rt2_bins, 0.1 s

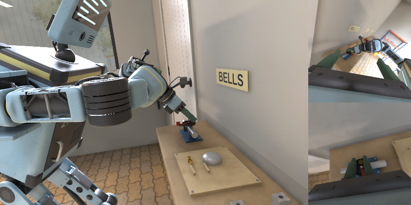R 583 21 74, 63 15 -76, 21 -98 -1, 21. L 402 256 267, 51 -84 -19, -76 -55 35, 110. Base. Camera 558 -683 315, -16 96 -23, 98 13 -13

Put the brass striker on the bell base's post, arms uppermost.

0 128 127 135 128 128 128 207 128 128 128 128 128 128 0 128 128 128
